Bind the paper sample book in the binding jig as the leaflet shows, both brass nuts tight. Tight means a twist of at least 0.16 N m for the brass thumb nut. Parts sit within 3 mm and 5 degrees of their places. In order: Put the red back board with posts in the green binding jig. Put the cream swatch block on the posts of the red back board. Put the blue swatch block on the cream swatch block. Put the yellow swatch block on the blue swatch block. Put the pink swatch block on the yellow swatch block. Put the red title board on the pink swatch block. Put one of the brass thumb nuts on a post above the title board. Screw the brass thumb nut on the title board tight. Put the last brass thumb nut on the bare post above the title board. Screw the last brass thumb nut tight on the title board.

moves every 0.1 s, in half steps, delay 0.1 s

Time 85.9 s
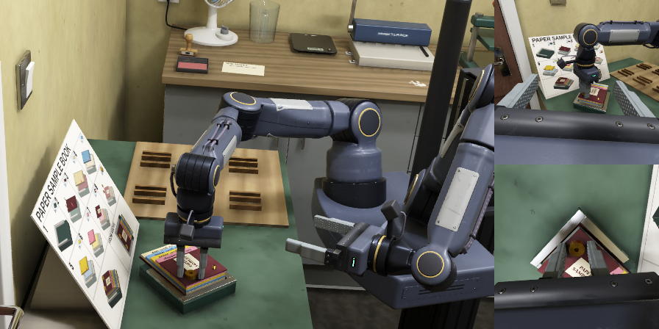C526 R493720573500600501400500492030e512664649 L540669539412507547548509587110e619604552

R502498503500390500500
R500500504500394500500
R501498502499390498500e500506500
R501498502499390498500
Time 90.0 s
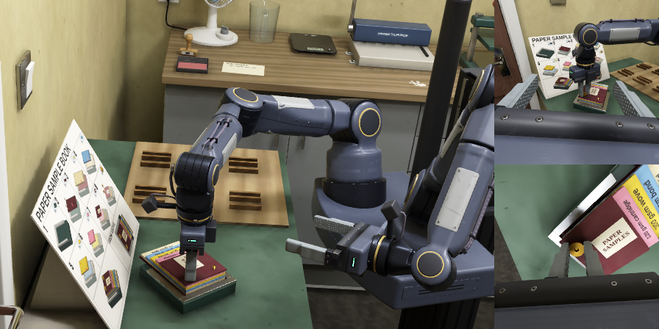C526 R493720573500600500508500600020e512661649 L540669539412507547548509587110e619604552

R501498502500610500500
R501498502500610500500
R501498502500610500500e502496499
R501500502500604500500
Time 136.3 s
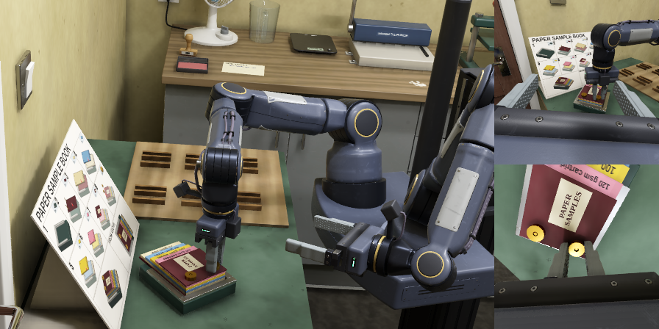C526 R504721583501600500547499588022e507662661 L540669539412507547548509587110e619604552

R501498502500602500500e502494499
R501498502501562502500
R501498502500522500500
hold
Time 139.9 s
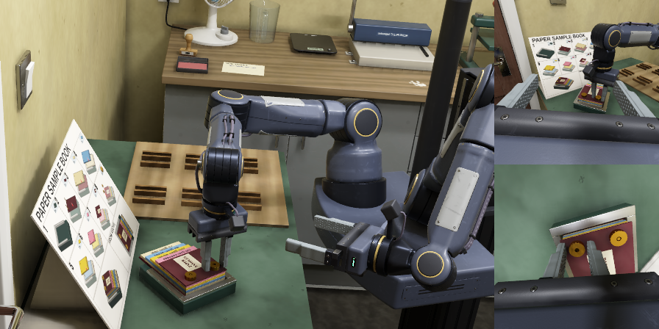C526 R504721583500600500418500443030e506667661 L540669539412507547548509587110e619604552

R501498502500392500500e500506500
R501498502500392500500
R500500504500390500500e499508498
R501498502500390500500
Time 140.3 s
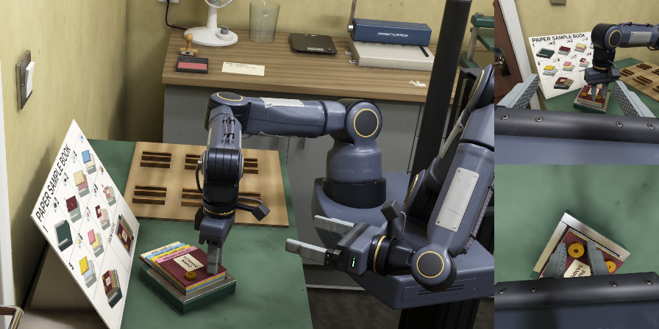C526 R504721582500600500487500401030e506668660 L540669539412507547548509587110e619604552

R501498502500392500500e500506500
R501498502498392501500
R500498504500390500500e499504503
R500498504500414500500
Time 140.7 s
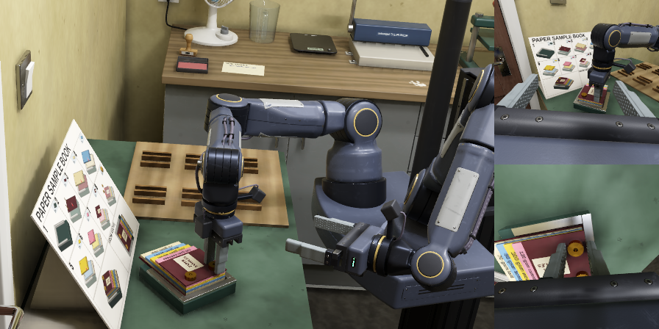C526 R504721582500600500564500423030e506669660 L540669539412507547548509587110e619604552

R501500502500460500500
hold
hold
R501498502500500500480
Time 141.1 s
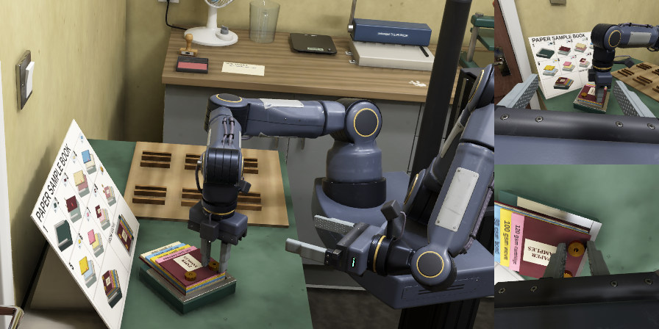C526 R504721582500600500589500454030e506669660 L540669539412507547548509587110e619604552

hold
R502498503
hold
hold
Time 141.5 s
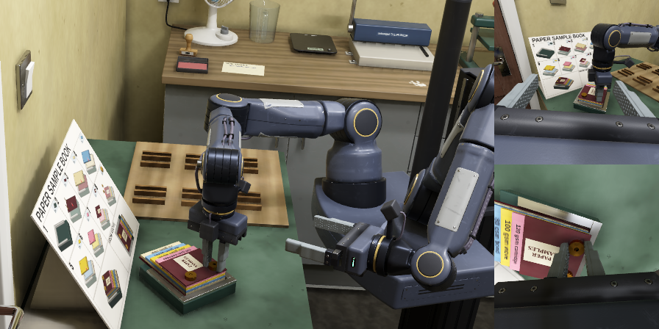C526 R504721583500600500589500454021e506669660 L540669539412507547548509587110e619604552

hold
R501498502497524499500
R501498502498570501500e499504503
R501498502500600500500
R503498501500608500500e502498499
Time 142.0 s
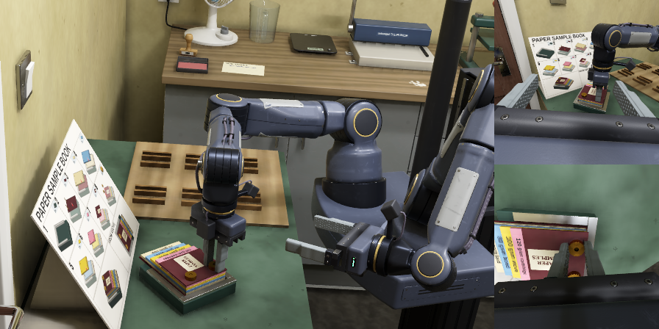C526 R504721583500600500568500427021e506669661 L540669539412507547548509587110e619604552

R503498501500610500500
R503498501500610500500e501498502
R503498501500610500500
R503498501500610500500e501500497
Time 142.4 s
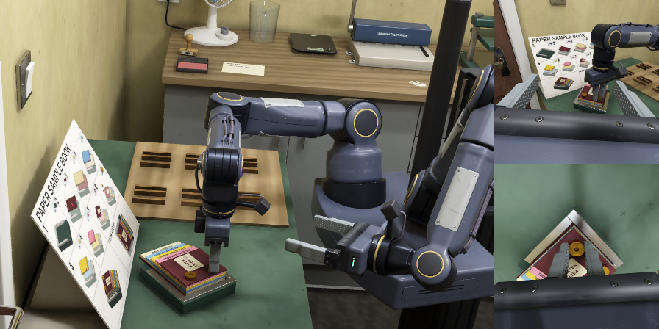C526 R504721583500600500492500400021e506668661 L540669539412507547548509587110e619604553

R503498501500612500500
R503498501498612501500e500498500
R503498501498612501500
R502498499500610500500e502500499
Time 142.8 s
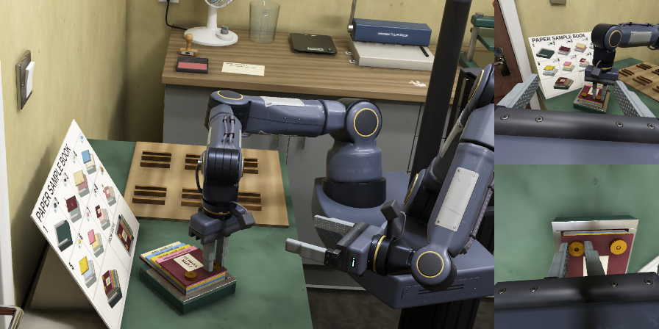C526 R504721583499600501421500439021e506667661 L540669539412507547548509587110e619604552

R502498499500610500500
R502498499498608501500e501496502
R502498499498610501500
R502498499498608501500e501494502
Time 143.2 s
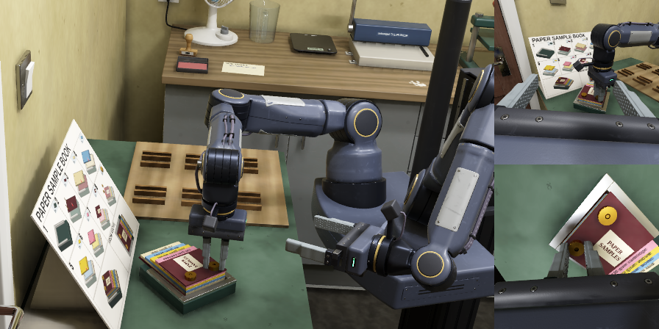C526 R504721583500600501404500528021e506666660 L540669539412507547548509587110e619604552

R502498499498612501500
R502498499498612501500e500498500
R502498499498612501500
R500498500498608501500e501496497
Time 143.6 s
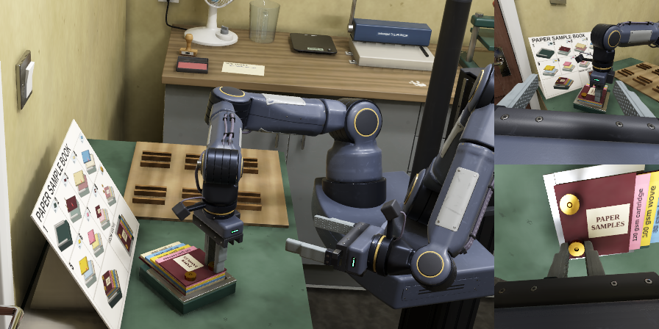C526 R504721583500600501448500586021e506665660 L540669539412507547548509587110e619604552

R500498500498608501500
R501498502498612501500e501494497
R501498502500610500500
R501498502500608500500e502494499
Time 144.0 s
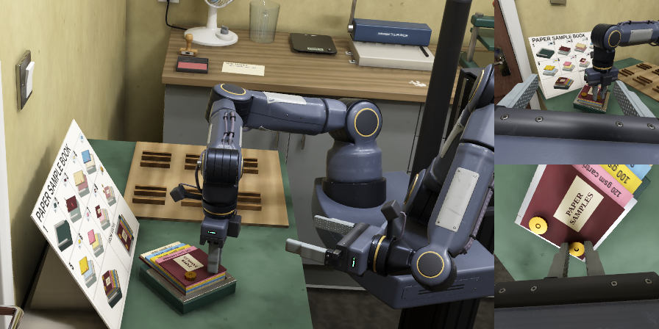C526 R504721583500600500528500596021e506663661 L540669539412507547548509587110e619604552

R501498502500610500500
R501498502500610500500e502492499
R501498502500584500500
R502498503500542500500
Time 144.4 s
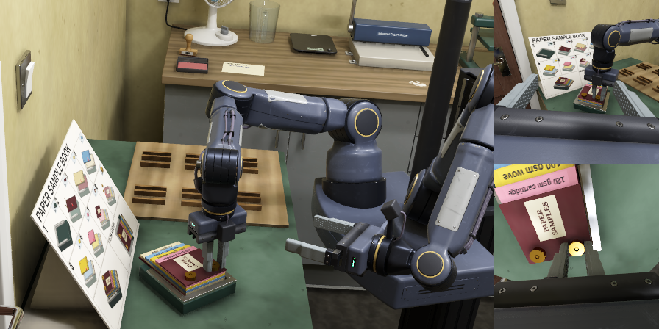C526 R504721582501600500589500546021e507661661 L540669539412507547548509587110e619604552

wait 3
R501498502
R501498502500500500514
R501498502500500500508
hold
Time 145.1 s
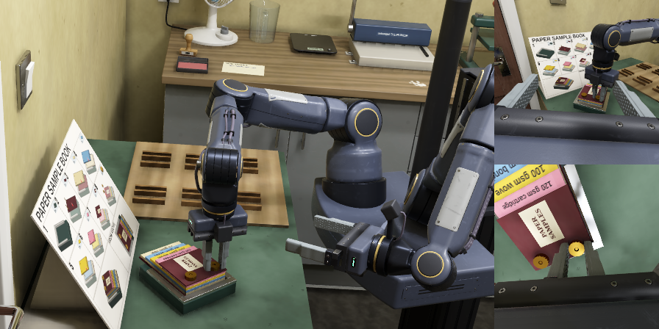C526 R504721583500600500593500537021e507661661 L540669539412507547548509587110e619604552

hold
hold
hold
R502498503500476500500
R502498503500430500500e499510498
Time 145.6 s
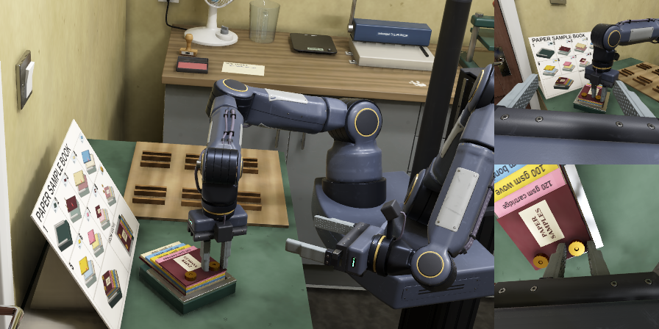C526 R504721582501600500593500537029e507661661 L540669539412507547548509587110e619604552

R501500502500400500500
R499500503500392500500e498512501
R501498502498392501500
R502498503500392500500e498510501
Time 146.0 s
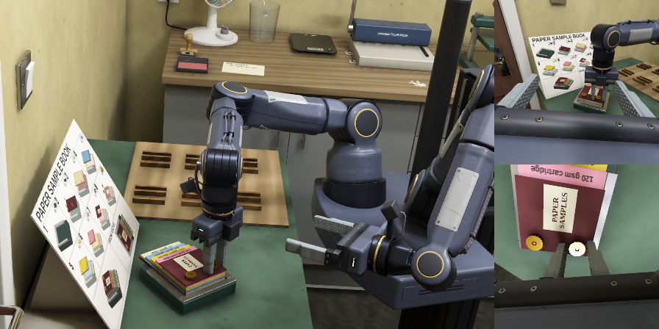C526 R504721582501600500551499586029e507662661 L540669539412507547548509587110e619604552

R502498503500388500500
R501498502500390500500e499512498
R501498502500388500500
R501500502500390500500e500510496
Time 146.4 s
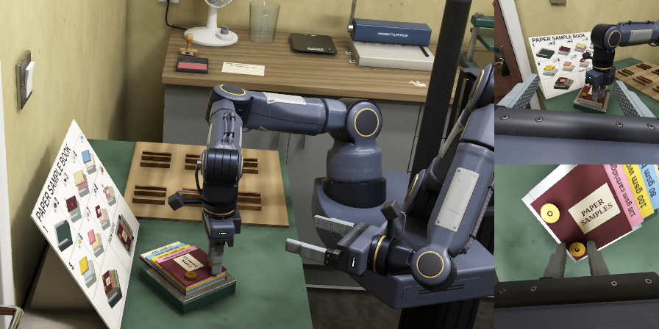C526 R504721582500600500471500596029e506664661 L540669539412507547548509587110e619604552

R501498502500388500500
R500498504500390500500e499508498
R499498503500390500500
R501500502500390500500e500510496
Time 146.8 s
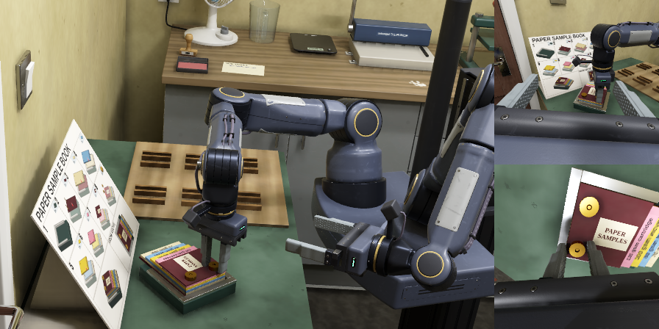C526 R504721583500600501410500543029e506666660 L540669539412507547548509587110e619604552

R502498503500390500500
R502498503500392500500e499506503
R501498502498390501500
R501500502500390500500e499508503
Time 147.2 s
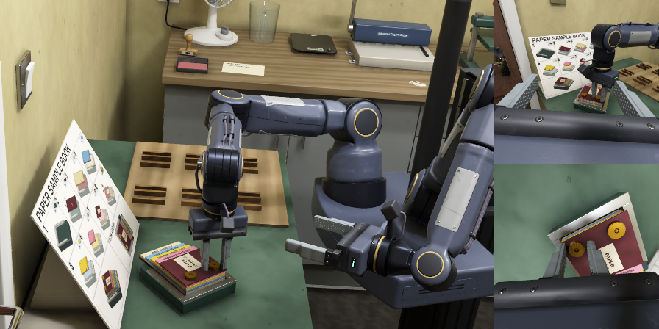C526 R504721583500600501412500452029e506667660 L540670539412507547548509587110e619604552

R501498502500390500500
R501498502500388500500e500508496
R501498502500390500500
R502500503500388500500e499506503
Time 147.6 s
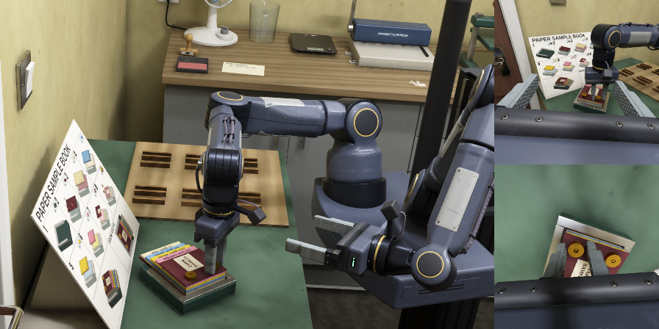C526 R504721582500600500466500406029e506668660 L540669539412507547548509587110e619604552

R502498503500390500500
R501498502500390500500e500508500
R499496503500388500500
R499498503500388500500e499506503
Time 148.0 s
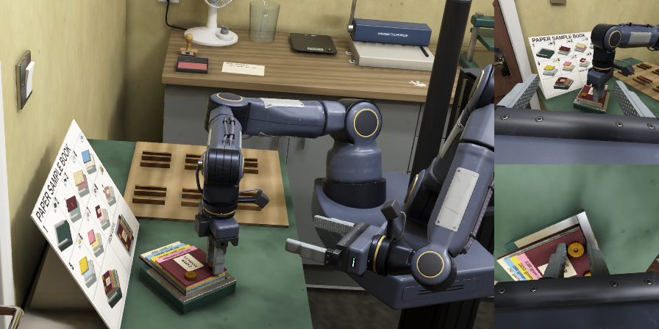C526 R504721582500600500547500412029e506669660 L540669539412507547548509587110e619604553

R501498502499416498500
R502500503499460498500
hold
hold
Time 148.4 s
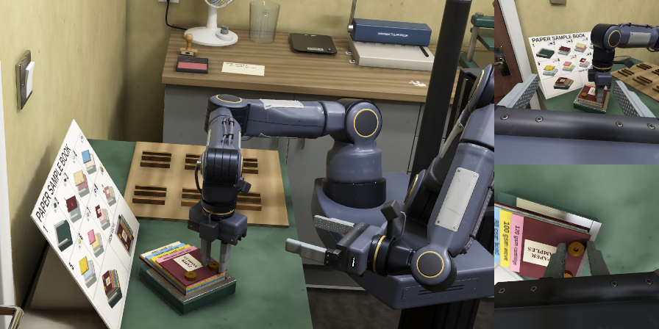C526 R504721583500600500589500454029e506669660 L540669539412507547548509587110e619604553

R501498502500500500480
hold
hold
hold
hold
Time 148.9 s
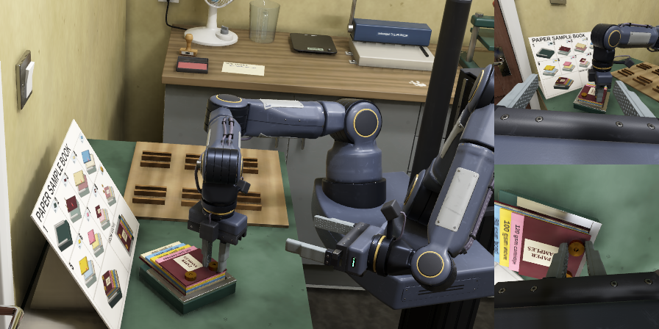C526 R504721583500600500589500454022e506669660 L540669539412507547548509587110e619604552

hold
R503500501500526500500
R503500501500570500500e501502497
R503500501498598501500
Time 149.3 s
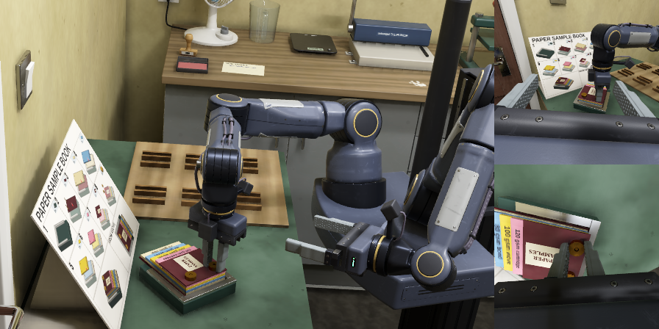C526 R504721583500600500581500442021e506669660 L540669539412507547548509587110e619604552

R503500501498610501500e499500503
R503500501500610500500
R503500501500612500500e501500494
R503500501500614500500
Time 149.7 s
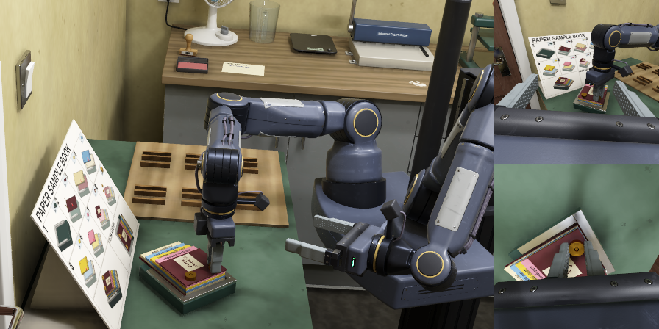C526 R504721583500600500513500401021e506668661 L540669539412507547548509587110e619604552

R503500501500612500500e501502497
R503500501500608500500
R503500501500612500500e502496499
R503500501498610501500
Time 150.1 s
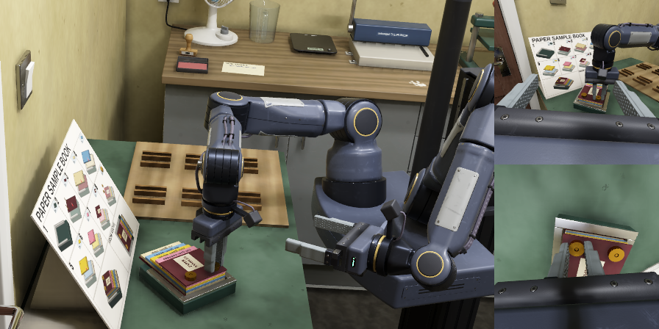C526 R504721583499600501435500424021e506668660 L540669539412507547548509587110e619604552

R503500501498610501500e500498500
R501498502500608500500
R501498502500610500500e501498502
R501498502498610501500
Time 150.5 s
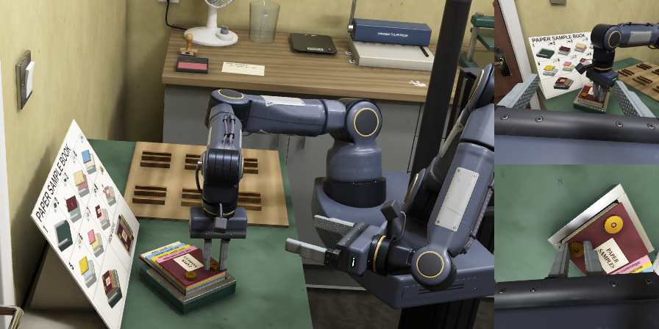C526 R504721583500600501400500497020e506666660 L540669539412507547548509587110e619604552

R501498502498610501500e500498500
R503498501500612500500
R503498501500610500500e502496499
R503498501498610501500
